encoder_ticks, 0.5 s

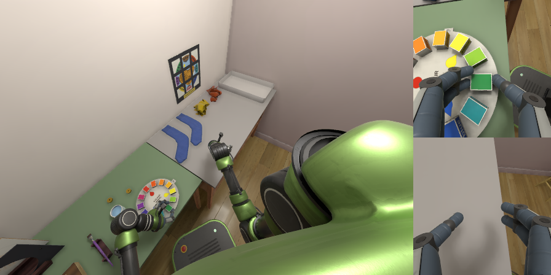R joints 3 -10 119 -8 -61 125, 502 -349 881, 25 -66 -71, -83 -53 19, 60, tips 0 -39 146, 12 38 147, -12 38 147. L joints -2 -26 124 43 -109 22, 321 79 820, 40 -47 -79, -88 -44 -19, 29, tips 0 24 146, 12 -21 146, -12 -24 147. Torso joints 612. Base. Camera 99 -33 1610, 55 -27 -79, -43 -90 0
2086,1930,3404,1955,1351,3466,60,0,-39,146,12,38,147,-12,38,147,2027,1750,3460,2540,803,2301,29,0,24,146,12,-21,146,-12,-24,147,612,0,0,2048

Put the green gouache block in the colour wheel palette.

2086,1931,3404,1955,1351,3466,59,0,-39,146,12,37,146,-12,38,147,2027,1750,3451,2538,809,2294,27,0,21,145,12,-21,146,-12,-23,146,611,0,0,2048
